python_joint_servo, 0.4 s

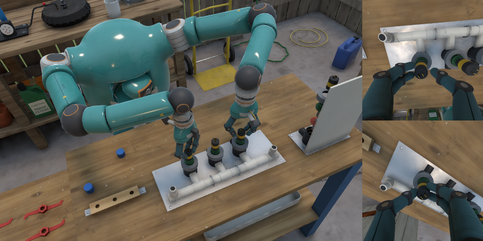R joints 113 21 -67 74 91 -98 -49, 485 89 975, 1 0 -100, -59 81 0, 16, tips 0 -17 145, 12 15 146, -12 17 146. L joints 116 82 -91 104 -74 83 -52, 485 289 976, 0 -1 -100, -12 -99 1, 31, tips 0 25 145, 12 -23 146, -12 -24 147. Torso joints 433. Base. Camera 1011 -71 1725, -65 19 -73, 37 93 -9
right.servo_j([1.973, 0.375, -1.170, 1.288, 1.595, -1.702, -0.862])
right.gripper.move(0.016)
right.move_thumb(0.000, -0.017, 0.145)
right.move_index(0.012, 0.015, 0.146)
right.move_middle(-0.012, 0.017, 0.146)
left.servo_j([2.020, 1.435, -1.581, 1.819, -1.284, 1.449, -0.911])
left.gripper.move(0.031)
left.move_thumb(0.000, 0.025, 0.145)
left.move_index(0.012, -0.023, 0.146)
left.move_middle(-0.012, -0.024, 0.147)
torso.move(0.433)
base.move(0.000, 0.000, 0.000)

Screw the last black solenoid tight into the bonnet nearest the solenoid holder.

right.servo_j([1.976, 0.378, -1.171, 1.292, 1.601, -1.701, 0.097])
right.gripper.move(0.001)
right.move_thumb(0.000, 0.014, 0.127)
right.move_index(0.012, -0.007, 0.135)
right.move_middle(-0.012, -0.008, 0.134)
left.servo_j([2.051, 1.432, -1.622, 1.808, -1.268, 1.437, -0.017])
left.move_index(0.012, -0.024, 0.146)
